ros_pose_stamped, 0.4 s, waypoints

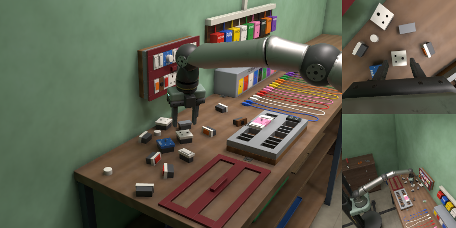R 793 26 71, 13 -11 -98, -61 -79 1, 55. Base. Camera 199 909 546, 55 -74 -39, -81 -59 -1
pose: {position: {x: 0.7931, y: 0.0260, z: 0.0711}, orientation: {x: 0.943, y: -0.319, z: 0.083, w: 0.033}}
gripper: {position: 0.0546}
base: {forward: 0.0000, left: 0.0000, turn_left: 0.000}

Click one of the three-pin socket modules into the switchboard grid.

pose: {position: {x: 0.7939, y: 0.0249, z: 0.0586}, orientation: {x: 0.943, y: -0.320, z: 0.082, w: 0.029}}
gripper: {position: 0.0576}
base: {forward: 0.0000, left: -0.0003, turn_left: 0.000}
